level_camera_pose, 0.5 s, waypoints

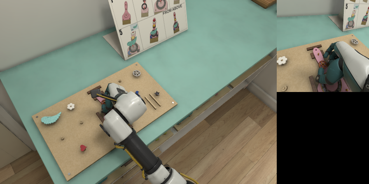R -67 655 384, -45 89 3, 7 0 100, 20, tips 17 22 107, 17 71 108, 7 43 74, -10 41 65, -21 40 59. Base. Camera 670, 8 83 55, 100 -10 0
R483664346455589503507500600020t500500500i500500500m500500500r500500500l500500500 B500500500

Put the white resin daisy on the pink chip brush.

R462656342455588513529500596020r500499501
